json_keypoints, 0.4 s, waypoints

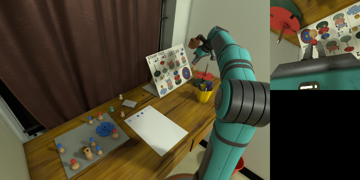R 369 -613 213, 45 -19 -87, 40 92 0, 17. Camera 119 359 617, 52 -64 -56, -79 -61 -4
{"arm": {"points": [315.2, -590.1, 317.3, 362.1, -630.3, 212.8, 376.8, -596.3, 212.9]}}

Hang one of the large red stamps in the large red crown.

{"arm": {"points": [270.9, -773.3, 261.0, 328.8, -796.6, 157.9, 333.2, -776.8, 157.9]}}
